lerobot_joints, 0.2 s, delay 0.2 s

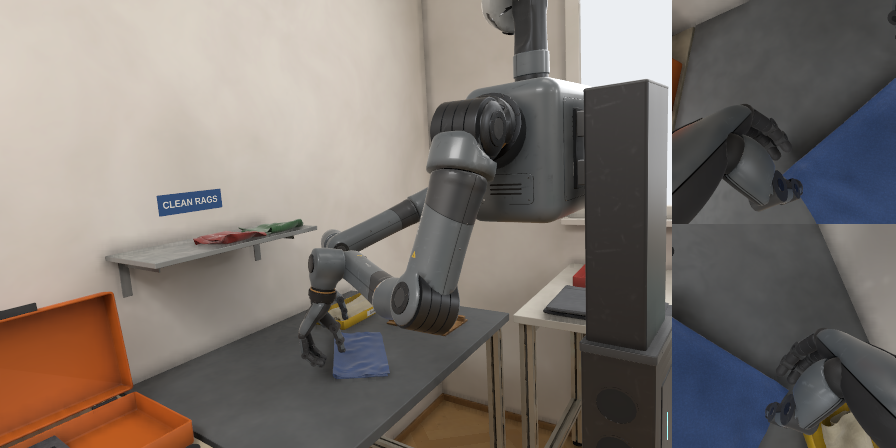R joints 62 7 -77 46 66 -58 15, 601 37 60, -33 -27 -90, 70 58 -43, 36, tips 17 21 123, 26 73 125, 6 73 124, -15 73 121. L joints 3 22 -26 103 11 -90 67, 460 205 57, -35 -27 -90, -71 -55 44, 36, tips 17 -21 123, 26 -73 125, 6 -73 125, -15 -73 121. Torso joints 796. Base. Camera -295 928 502, 69 -71 -13, -72 -69 -8
{"right_j1.pos": 62.3, "right_j2.pos": 7.3, "right_j3.pos": -77.4, "right_j4.pos": 46.5, "right_j5.pos": 65.5, "right_j6.pos": -57.8, "right_j7.pos": 14.6, "right_grip.pos": 37, "right_thumb_x.pos": 17.1, "right_thumb_y.pos": 21.1, "right_thumb_z.pos": 123.5, "right_index_x.pos": 25.9, "right_index_y.pos": 72.9, "right_index_z.pos": 124.7, "right_middle_x.pos": 5.6, "right_middle_y.pos": 73.3, "right_middle_z.pos": 124.4, "right_ring_x.pos": -14.9, "right_ring_y.pos": 72.6, "right_ring_z.pos": 121.1, "left_j1.pos": 2.6, "left_j2.pos": 22.0, "left_j3.pos": -26.1, "left_j4.pos": 102.6, "left_j5.pos": 10.9, "left_j6.pos": -90.2, "left_j7.pos": 66.9, "left_grip.pos": 38, "left_thumb_x.pos": 17.2, "left_thumb_y.pos": -20.7, "left_thumb_z.pos": 123.4, "left_index_x.pos": 25.9, "left_index_y.pos": -73.0, "left_index_z.pos": 125.0, "left_middle_x.pos": 5.6, "left_middle_y.pos": -73.5, "left_middle_z.pos": 124.6, "left_ring_x.pos": -14.9, "left_ring_y.pos": -72.8, "left_ring_z.pos": 121.2, "t1.pos": 796.0, "forward.pos": 0.0, "left.pos": 0.0, "turn_left.pos": 0.0}

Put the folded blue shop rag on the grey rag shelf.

{"right_j1.pos": 54.9, "right_j2.pos": 24.9, "right_j3.pos": -77.4, "right_j4.pos": 77.2, "right_j5.pos": 48.6, "right_j6.pos": -56.5, "right_j7.pos": 38.5, "right_grip.pos": 44, "right_thumb_x.pos": 17.1, "right_thumb_y.pos": 17.5, "right_thumb_z.pos": 123.4, "right_index_x.pos": 26.1, "right_index_y.pos": 76.0, "right_index_z.pos": 124.7, "right_middle_x.pos": 5.6, "right_middle_y.pos": 76.4, "right_middle_z.pos": 124.4, "right_ring_x.pos": -15.3, "right_ring_y.pos": 75.9, "right_ring_z.pos": 121.0, "left_j1.pos": 3.3, "left_j2.pos": 25.9, "left_j3.pos": -29.3, "left_j4.pos": 106.0, "left_j5.pos": 10.6, "left_j6.pos": -86.1, "left_j7.pos": 57.8, "left_grip.pos": 45, "left_thumb_x.pos": 17.2, "left_thumb_y.pos": -17.0, "left_thumb_z.pos": 123.4, "left_index_x.pos": 26.2, "left_index_y.pos": -76.4, "left_index_z.pos": 124.9, "left_middle_x.pos": 5.6, "left_middle_y.pos": -77.0, "left_middle_z.pos": 124.6, "left_ring_x.pos": -15.3, "left_ring_y.pos": -77.0, "left_ring_z.pos": 121.2, "t1.pos": 796.0, "forward.pos": 0.0, "left.pos": 0.0, "turn_left.pos": 0.0}
